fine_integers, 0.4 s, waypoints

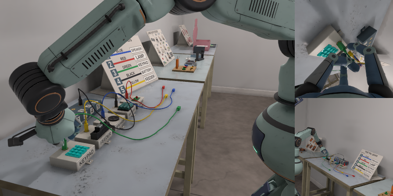R 581 252 60, 30 -57 -77, 35 -68 64, 29, tips 0 28 100, 18 9 146, -18 9 146. Base. Camera 191 722 378, 29 -90 -33, -95 -31 0
58081,25242,6044,23873,5814,2239,2938,0,2829,10037,1780,908,14618,-1757,913,14638,0,0,0

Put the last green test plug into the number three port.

57831,25688,7239,23872,5815,2237,2888,0,2830,10227,1729,909,14621,-1696,933,14645,-13,-15,1
